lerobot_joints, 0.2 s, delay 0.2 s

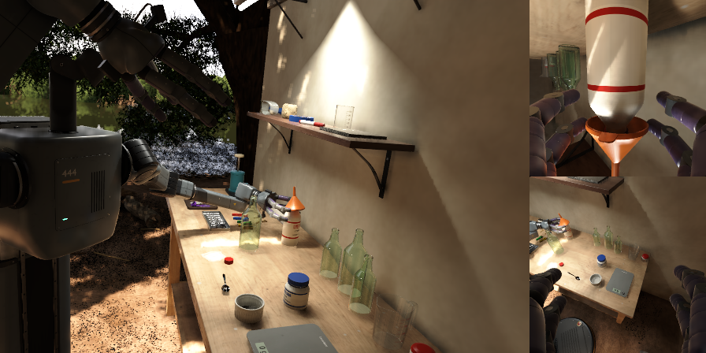R joints 84 47 -23 121 109 -94 101, 491 -71 1499, 34 71 -61, 92 -38 7, 151, tips 22 -87 176, 22 87 176, -22 87 176, -22 -87 176. L joints 133 128 -130 54 -20 66 -17, 371 890 1033, 99 -8 -13, 8 100 2, 105, tips 22 63 176, 22 -62 176, -22 -53 176, -22 52 176. Torso joints 683. Camera 918 -629 1537, -41 89 -22, 89 44 11
{"right_j1.pos": 84.2, "right_j2.pos": 47.2, "right_j3.pos": -23.2, "right_j4.pos": 121.1, "right_j5.pos": 109.0, "right_j6.pos": -93.6, "right_j7.pos": 101.3, "right_grip.pos": 100, "right_thumb_x.pos": 22.1, "right_thumb_y.pos": -87.4, "right_thumb_z.pos": 176.0, "right_index_x.pos": 22.1, "right_index_y.pos": 87.2, "right_index_z.pos": 176.1, "right_middle_x.pos": -22.1, "right_middle_y.pos": 87.2, "right_middle_z.pos": 176.1, "right_ring_x.pos": -22.1, "right_ring_y.pos": -87.2, "right_ring_z.pos": 176.1, "left_j1.pos": 133.4, "left_j2.pos": 128.5, "left_j3.pos": -130.2, "left_j4.pos": 54.1, "left_j5.pos": -19.8, "left_j6.pos": 65.5, "left_j7.pos": -16.6, "left_grip.pos": 70, "left_thumb_x.pos": 22.1, "left_thumb_y.pos": 62.6, "left_thumb_z.pos": 176.2, "left_index_x.pos": 22.1, "left_index_y.pos": -62.1, "left_index_z.pos": 176.1, "left_middle_x.pos": -22.1, "left_middle_y.pos": -52.6, "left_middle_z.pos": 176.1, "left_ring_x.pos": -22.1, "left_ring_y.pos": 52.4, "left_ring_z.pos": 176.1, "t1.pos": 682.9}

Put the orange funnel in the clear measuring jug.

{"right_j1.pos": 84.1, "right_j2.pos": 47.2, "right_j3.pos": -23.2, "right_j4.pos": 121.1, "right_j5.pos": 109.0, "right_j6.pos": -93.5, "right_j7.pos": 101.2, "right_grip.pos": 100, "right_thumb_x.pos": 22.1, "right_thumb_y.pos": -87.4, "right_thumb_z.pos": 176.0, "right_index_x.pos": 22.1, "right_index_y.pos": 87.2, "right_index_z.pos": 176.1, "right_middle_x.pos": -22.1, "right_middle_y.pos": 87.2, "right_middle_z.pos": 176.1, "right_ring_x.pos": -22.1, "right_ring_y.pos": -87.2, "right_ring_z.pos": 176.1, "left_j1.pos": 126.4, "left_j2.pos": 128.8, "left_j3.pos": -120.2, "left_j4.pos": 65.0, "left_j5.pos": -24.3, "left_j6.pos": 60.0, "left_j7.pos": -11.0, "left_grip.pos": 70, "left_thumb_x.pos": 22.1, "left_thumb_y.pos": 63.2, "left_thumb_z.pos": 176.0, "left_index_x.pos": 22.1, "left_index_y.pos": -62.5, "left_index_z.pos": 176.1, "left_middle_x.pos": -22.1, "left_middle_y.pos": -49.5, "left_middle_z.pos": 176.0, "left_ring_x.pos": -22.1, "left_ring_y.pos": 49.3, "left_ring_z.pos": 176.0, "t1.pos": 683.1}
